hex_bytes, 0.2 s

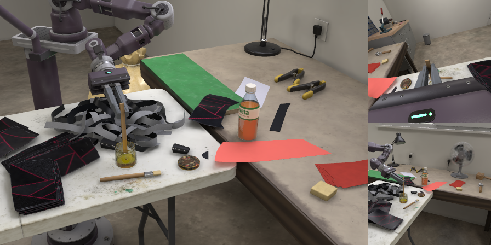R -170 576 1118, 38 41 -83, -91 0 -41, 11. Camera 742, 0 48 88, 100 0 0

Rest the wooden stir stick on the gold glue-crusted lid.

97D7E07737BF7898A4FFF
